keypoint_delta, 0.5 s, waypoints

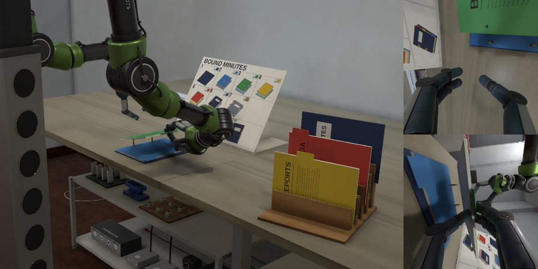R -89 482 1677, -69 2 73, -1 -100 2, 0, tips 0 -7 144, 12 8 147, -12 9 146. L -207 462 1865, 37 87 33, -64 50 -58, 29, tips 0 24 145, 12 -23 147, -12 -23 147. Base. Camera 565, 1 28 96, 100 -2 0

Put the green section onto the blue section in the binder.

R485509522495498494495498494t500524487i500473484m500475484 L501500500496502497502498502t500500500i500501500m500501500 B500500501
